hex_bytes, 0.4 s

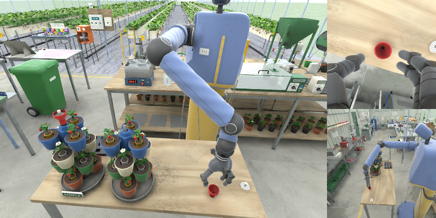R 265 771 527, 0 100 0, 98 0 19, 74, tips 0 -49 176, 15 47 178, -15 47 178. Base. Camera 895, 0 54 84, 100 -1 0

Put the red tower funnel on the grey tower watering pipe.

8157E17F97F87FB8008408008008008008008008008008007F9800827
